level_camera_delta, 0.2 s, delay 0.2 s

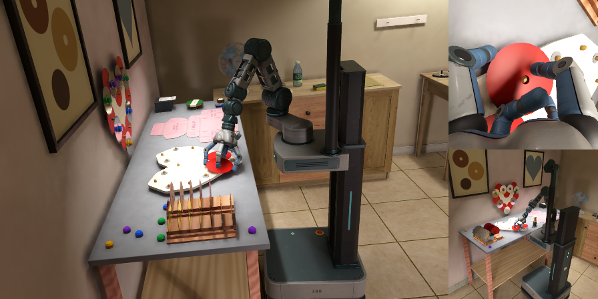R -86 760 1517, -29 85 -45, -94 -17 29, 113, tips 0 -66 157, 29 0 157, 0 66 158, 24 0 98. Base. Camera 793, -4 41 91, 100 9 0

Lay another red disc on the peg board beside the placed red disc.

R500506500500500500485t500503500i499500500m500495500r500500500 B500500500
